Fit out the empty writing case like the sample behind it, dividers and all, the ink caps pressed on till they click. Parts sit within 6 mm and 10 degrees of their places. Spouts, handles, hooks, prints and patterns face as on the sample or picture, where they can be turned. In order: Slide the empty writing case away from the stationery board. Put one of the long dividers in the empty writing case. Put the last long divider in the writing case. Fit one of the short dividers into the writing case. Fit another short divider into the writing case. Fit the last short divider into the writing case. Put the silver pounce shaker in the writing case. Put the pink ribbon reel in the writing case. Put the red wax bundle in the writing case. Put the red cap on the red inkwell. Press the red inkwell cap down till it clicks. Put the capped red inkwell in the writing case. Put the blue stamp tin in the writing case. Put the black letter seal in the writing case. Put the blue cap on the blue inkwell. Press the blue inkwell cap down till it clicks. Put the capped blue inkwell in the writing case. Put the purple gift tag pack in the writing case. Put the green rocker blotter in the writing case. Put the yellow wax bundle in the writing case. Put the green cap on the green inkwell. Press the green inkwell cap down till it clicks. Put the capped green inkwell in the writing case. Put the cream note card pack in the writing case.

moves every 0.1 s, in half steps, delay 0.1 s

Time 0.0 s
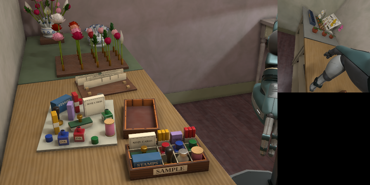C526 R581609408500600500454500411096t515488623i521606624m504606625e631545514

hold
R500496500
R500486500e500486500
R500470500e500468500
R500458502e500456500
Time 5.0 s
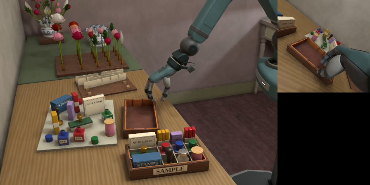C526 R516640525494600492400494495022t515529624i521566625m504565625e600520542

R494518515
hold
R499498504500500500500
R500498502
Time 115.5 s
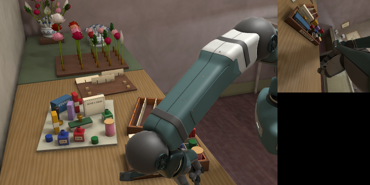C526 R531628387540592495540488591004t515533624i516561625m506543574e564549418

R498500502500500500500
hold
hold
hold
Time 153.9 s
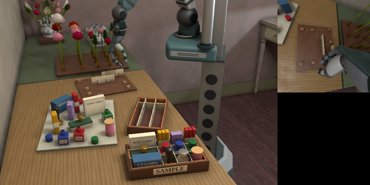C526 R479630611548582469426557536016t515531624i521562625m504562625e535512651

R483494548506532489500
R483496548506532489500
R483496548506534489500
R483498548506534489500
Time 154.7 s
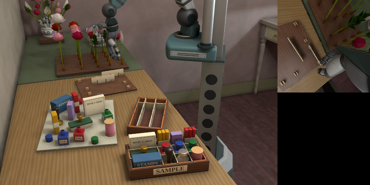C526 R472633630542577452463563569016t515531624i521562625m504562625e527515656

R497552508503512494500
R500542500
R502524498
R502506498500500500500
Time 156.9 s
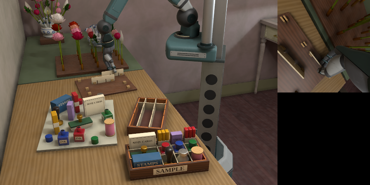C526 R466650628542577451468562572010t515534624i521559626m504559625e513525652

Rt500504500i500499500m500495500
Rt500499500m500495500
R500500500500498500500t500503499i500495498m500499499
Rt501511497i500490497m500497498
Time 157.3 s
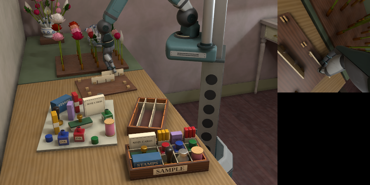C526 R466650629542577451468562571007t515534625i521558626m504555626e513525652

Rt502518494i499487496m500496497
Rt502518493i499487495m500495497
Ri499487495
Rm501495498
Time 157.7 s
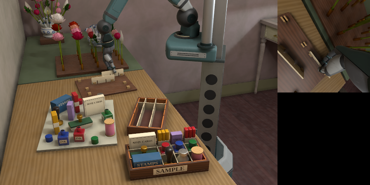C526 R466650628542577452468562571002t515538624i521555626m504554624e513525652

R500500502i499487495
Rt501517494
hold
hold
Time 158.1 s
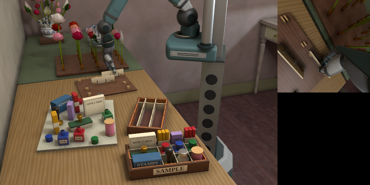C526 R467650628542577452468562571002t516537624i521555626m504554625e513525652

R499486506
R499468506
R499454506
R499450506
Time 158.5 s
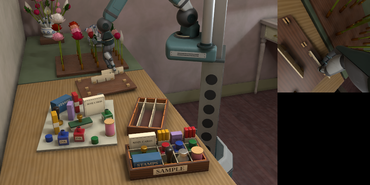C526 R467645628542577452468562571002t517538624i521556626m505554625e516522653

R497468506
R497488506t497516494i499486494
hold
hold
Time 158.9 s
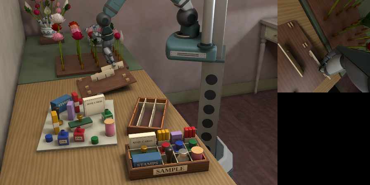C526 R467641628542577452468562571002t518538624i521556626m505553624e518521653

R499498506498500502500
hold
R499504506
R497514506t495516494m500497499
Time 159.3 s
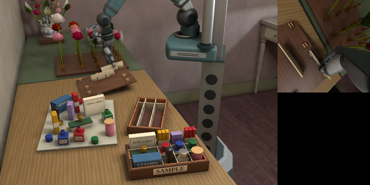C526 R467641628542577452468562571002t518538624i522555626m505553624e518521653

R497522504
R497526504
R499526506
R499522506
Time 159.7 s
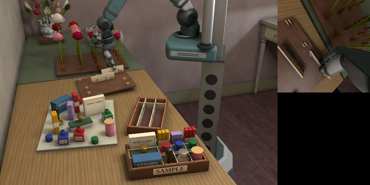C526 R467647628542577452468562571002t516538624i521555626m504554625e515523652

R499518504
R499514504
R497508506
hold
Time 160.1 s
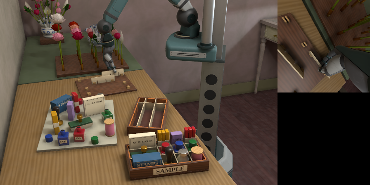C526 R467650628541577452468562571002t515537624i521555625m504553625e513525652

hold
R499500504
hold
R499498504t498513495i499490496m500499499
R499494506t498510496i499492497m500499500
R499490506t498508497i499493497m500500501
R499486506t498507498i499494498
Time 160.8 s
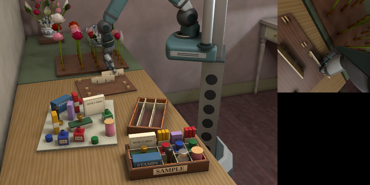C526 R467650628541577452468562571003t515537624i521555626m504554625e514524652

R499484504t498505498
R499484504i500494498m500500499
R499490504t498503499i500494498
R500494502i500495498
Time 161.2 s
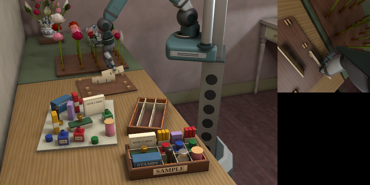C526 R467647628542577452468562571003t515537624i521556626m504554625e515523653

hold
R500498502
Rt499503499i500496499
R498496502
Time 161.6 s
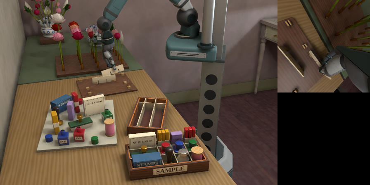C526 R466646628542577452468562571003t515537624i521556625m504554625e515523653

R498492500
R496488499
R496486499t500503500
R496486499t501502500i500499500
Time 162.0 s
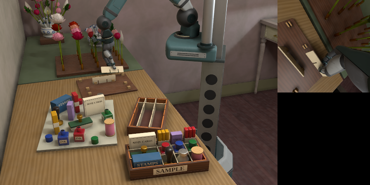C526 R466644628541577452467562571001t514538624i521553625m504554625e516522653

R496486499m500499500
R496490499500500498500
Rt501502499i500498499
Rt501503499m500498499
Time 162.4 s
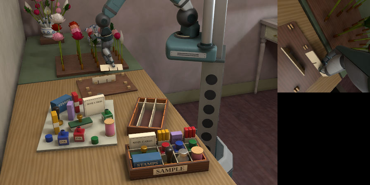C526 R465642628542577452468562571001t515538624i521554625m504554625e517522653

hold
hold
R507490483497490504500t501512496i499492497m500496498
R512482463495478507500t503526489i498483493m500491496
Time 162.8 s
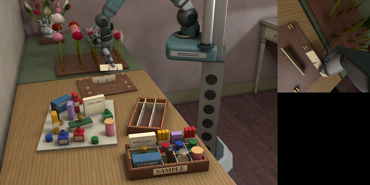C526 R465642628542577452467562571000t515538624i521553625m504553625e518521653

R515484452494470511500t506538478i497474486m501487493
R516492446494466511500t506539476i498474485m501486492
R518496444494466511500
R519494442494466511500t506538477i497474485
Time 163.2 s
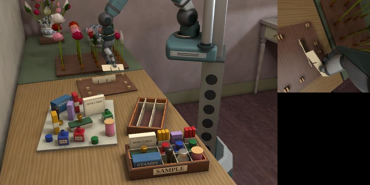C526 R469639617547578459447562558000t515541623i521552625m507553624e522519649

R519494442494466511500m498486492
R518496444494464511500
R519496442494464511500
R519494442494466511500
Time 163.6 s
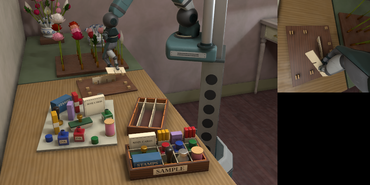C526 R473638605550581468429559539000t516541623i522552625m507553625e526518644

R519494442494466511500
R521494440494466513500
R521494438494466513500
R521496438494466513500
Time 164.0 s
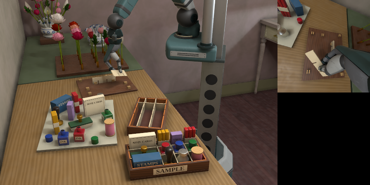C526 R477637593549584478417553517000t516541623i522552625m507553625e529518640

R521496438494466513500
R523494439494466513500
R523494439494466513500
R524494437494466513500
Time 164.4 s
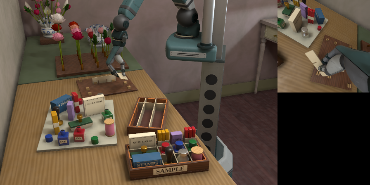C526 R481636580546588487411545492000t516541623i522552625m507553625e532518636

R524494435494466513500
R524494435494466513500
R526496437494466513500
R526494435494466515500
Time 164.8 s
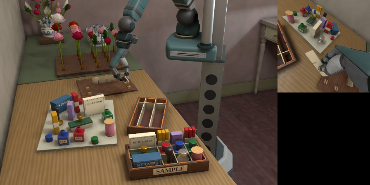C526 R485636567539592494412535467000t516541623i522552625m507553625e534520631

R526494435494466515500t506538477m498485491
R526494435494468515500
R526494433494468515500
R528494433493468517500
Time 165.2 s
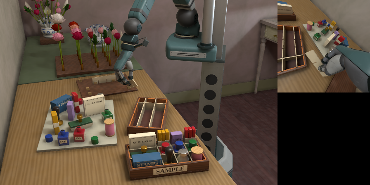C526 R490634553529596499420524445000t515541623i522552625m505553625e536521626

R528494433491468517500
R528496433491468517500
R528494431493468519500
R530496434493468519500
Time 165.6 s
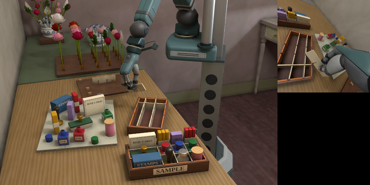C526 R495633539516599500434511426000t515541623i522552625m505553625e539524621

R528496433491470519500
R528496435491472519500
R522506451494478515500
R515514470497486510500
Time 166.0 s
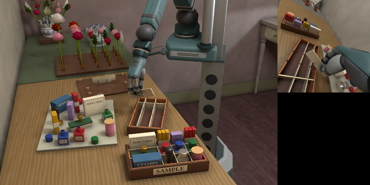C526 R500633525502600497451498413000t515541623i522552625m505553625e541528615

R508510485
R505502495498498502500
R502500500
hold
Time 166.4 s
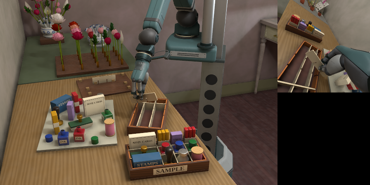C526 R501635522499600496456496411000t515541623i522552625m505553625e541529614

R500502500
R504514503491496507500
R507526505484494512500
R510530503489496508500
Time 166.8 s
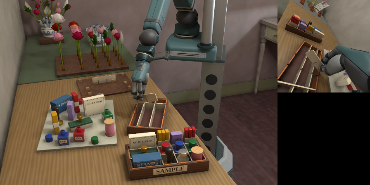C526 R501637522496600491457490410000t515541623i522552625m505553625e541529614

R510528500
R510526498500498500500
R510520498
R512500500502496502500m500487493
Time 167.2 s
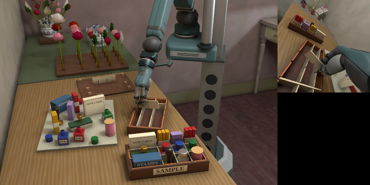C526 R503642522494599488459486410000t515541623i522552625m505552624e540531612

R516482502501492506500
R520482503504484513500
R522490503506478517500m497485492
R519498505507474521500
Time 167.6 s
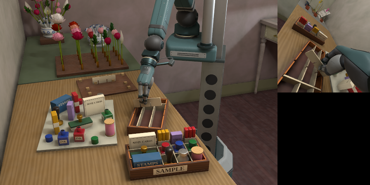C526 R506639522488599489469486406000t516541623i522552625m508552624e543528613

R518502505505476519500
R512500504504486513500
R506500501501494504500
hold
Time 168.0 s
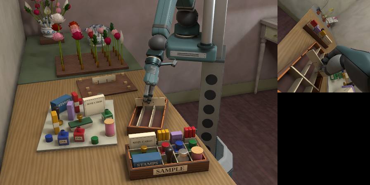C526 R508639523478597490484486402000t516541623i522552625m506552625e544528614

R500500500
R498498500500502498500
R488494498498512490500
R476490498495524481500
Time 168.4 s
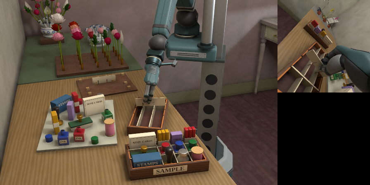C526 R508639523479597490482486403000t516541623i522552625m506552625e544528614

R468494497493528479500
R468500495493526481500
R482512495496516487500
R501522496
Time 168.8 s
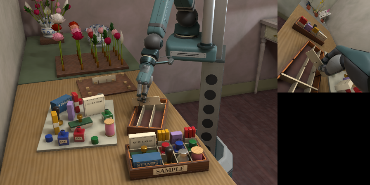C526 R502639522491599488462486409000t516541623i522552625m506552625e541530613

R509524497
R508518499
R510500501502496502500
R514482504503490507500
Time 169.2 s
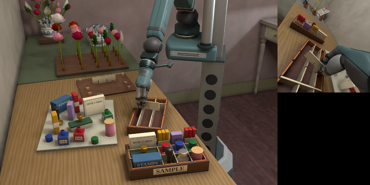C526 R503642521492599488462486409000t516541623i522552625m506552624e541530612

R519482505504484513500
R522490503505478519500
R520498503505474521500
R518502505505476519500
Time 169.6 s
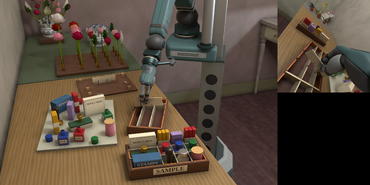C526 R506639522482598490476486404000t516541623i522552625m506552625e543528613

R512500504504486513500
R504500501501494504500
R502500500
hold
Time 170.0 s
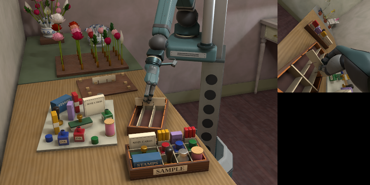C526 R508639523476597490486487402000t516541623i522552625m506552625e544528613

hold
hold
R498502500
R498506502
R498508502
